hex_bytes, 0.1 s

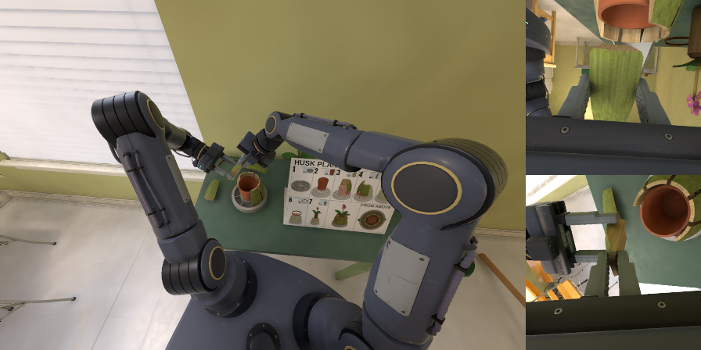R -69 466 408, -53 83 18, 77 56 -29, 10. L -114 530 424, 85 43 -31, 35 0 94, 48. Base. Camera 736, 0 80 61, 100 0 0

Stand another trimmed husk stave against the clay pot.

800800800800800800FFE8008008008008008006D6800800800
